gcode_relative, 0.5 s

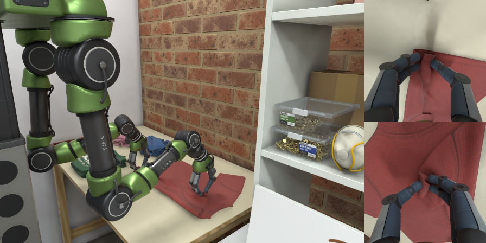R 510 -183 33, 0 0 -100, -98 18 0, 13, tips 0 -16 145, 12 15 146, -12 15 146. L 430 169 32, 0 -1 -100, 99 13 0, 21, tips 0 20 146, 12 -19 147, -12 -19 146. Base. Camera -162 -878 587, 61 75 -27, 77 -63 0

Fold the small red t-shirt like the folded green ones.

T1 G91 G1 X64.7 Y-0.9 Z36.2 A0.0 B0.0 C-1.0 S21.3
T1 M100 (thumb) 0.0 -4.4 0.2
T1 M100 (index) 0.0 3.1 0.0
T1 M100 (middle) 0.0 3.9 1.1
T2 G91 G1 X60.3 Y-0.3 Z37.4 A0.5 B0.4 C0.5 S21.1
